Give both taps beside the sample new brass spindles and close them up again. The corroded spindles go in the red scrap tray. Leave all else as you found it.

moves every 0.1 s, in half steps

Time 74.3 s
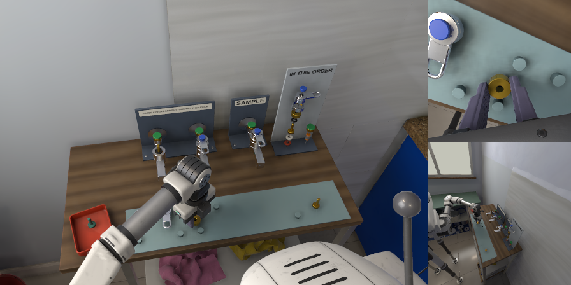C550 R493727371500600500568500573028e441677295

R492450512500486500500
R482438526500472500500
R475436542500466500500
R467440556500464500500
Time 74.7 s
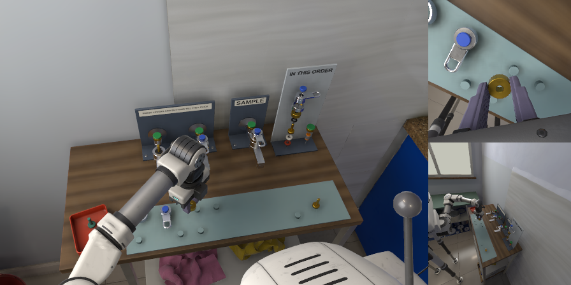C550 R490716376500600500555500583028e443670297

R460448564500464500500e520460534
R457452568500464500500
R456456571500464500500
R455460573500464500500e509502558
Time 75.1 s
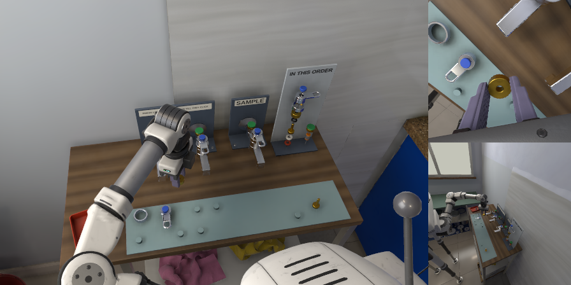C550 R480704391500600499529500596028e447663306

R453466574500464500500e508510562
R454470575502464501500
R454474575501464503500
R456478571499464502500
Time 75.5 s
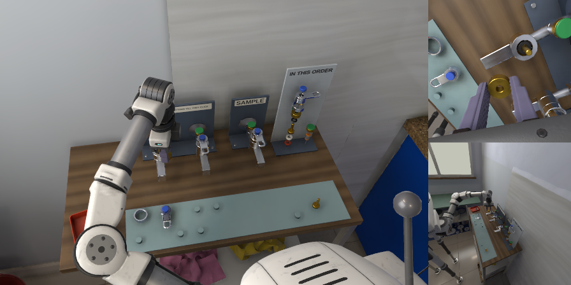C550 R471698407500600500503500600028e451663319

R461486563499464502500
R468494550502464501500
R479502535502466501500
R489506519500468500500
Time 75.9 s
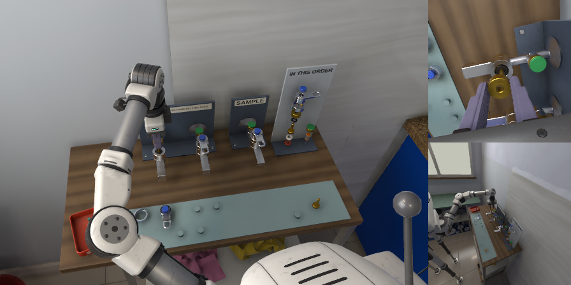C550 R465697416500600500477500597028e455662328

R495506507499478502500
R497502501
hold
hold
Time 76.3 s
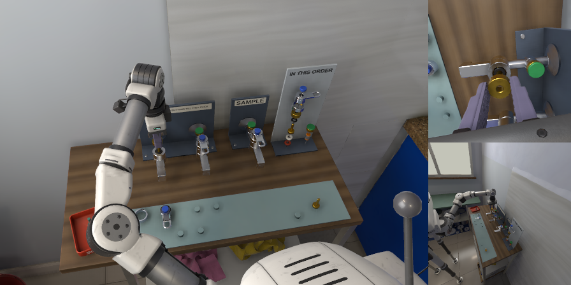C550 R465697417500600500471500596028e455662329

R500502500501456498500
R500500500501412498500e501496498
R500500500500392500500e500498500
R500500500498390499500
